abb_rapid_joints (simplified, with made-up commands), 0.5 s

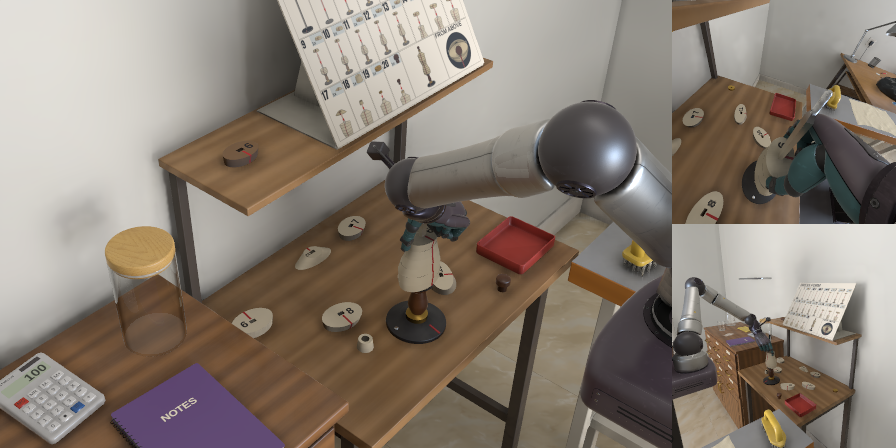R joints -65 47 -56 107 -4 47 127, 502 39 202, 31 -5 -95, -17 -99 0, 41, tips 15 7 125, 15 82 126, 6 45 63, -10 42 56, -22 42 51. Torso joints 665. Base. Camera -146 976 1070, 54 -59 -60, -74 -67 0
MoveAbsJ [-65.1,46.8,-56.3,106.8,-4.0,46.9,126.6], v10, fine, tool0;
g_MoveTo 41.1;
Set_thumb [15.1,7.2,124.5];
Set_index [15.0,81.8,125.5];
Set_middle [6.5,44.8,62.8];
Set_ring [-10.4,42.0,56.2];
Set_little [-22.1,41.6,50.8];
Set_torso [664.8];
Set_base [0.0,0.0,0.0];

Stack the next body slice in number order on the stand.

MoveAbsJ [-69.5,44.0,-58.2,115.1,-6.9,39.5,125.6], v80, fine, tool0;
g_MoveTo 52.2;
Set_thumb [15.0,1.4,124.6];
Set_index [14.9,91.4,125.6];
Set_middle [6.5,43.8,68.8];
Set_ring [-10.4,40.8,62.5];
Set_little [-21.2,39.4,56.0];
Set_base [-0.1,0.1,0.0];
